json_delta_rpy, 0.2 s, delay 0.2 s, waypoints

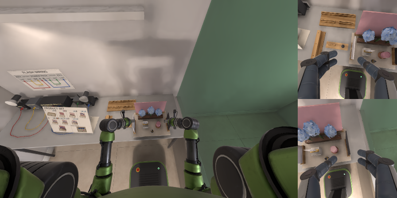R 433 -208 1091, 49 -10 -87, -8 -99 7, 50, tips 0 -34 145, 12 33 146, -12 33 146. L 445 149 1105, 49 7 -87, 4 -100 -5, 49, tips 0 34 146, 12 -33 146, -12 -33 147. Base. Camera 105 -4 1831, 60 -4 -80, -6 -100 0

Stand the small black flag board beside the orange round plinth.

{"right": {"position": {"x": -4.4, "y": 1.1, "z": 5.0}, "rotation": {"roll": 0.0, "pitch": -0.3, "yaw": 0.0}, "grip": 0.40, "thumb": {"thumb_x": 0.0, "thumb_y": -0.6, "thumb_z": -0.1}, "index": {"index_x": 0.0, "index_y": 0.6, "index_z": -0.1}, "middle": {"middle_x": 0.0, "middle_y": 0.1, "middle_z": -0.1}}, "left": {"position": {"x": 0.5, "y": -0.3, "z": -0.7}, "rotation": {"roll": 0.0, "pitch": -0.3, "yaw": 0.0}, "thumb": {"thumb_x": 0.0, "thumb_y": 0.1, "thumb_z": 0.0}, "index": {"index_x": 0.0, "index_y": -0.9, "index_z": -0.1}, "middle": {"middle_x": 0.0, "middle_y": -0.1, "middle_z": -0.1}}, "base": {"forward": -0.6, "left": -0.6, "turn_left": 0.0}}
